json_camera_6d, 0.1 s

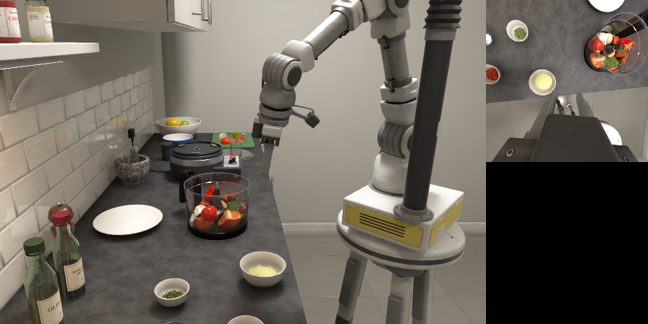R 47 35 872, -13 88 45, 12 -44 89, 38. Camera 526, 0 -95 -30
{"arm": {"position": [0.047, 0.035, 0.872], "rotation": [-0.984, -0.170, 0.054, 0.124, -0.435, 0.892], "gripper": 0.038}}

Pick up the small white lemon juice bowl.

{"arm": {"position": [0.055, 0.079, 0.840], "rotation": [-0.988, -0.152, -0.034, 0.040, -0.460, 0.887], "gripper": 0.038}}
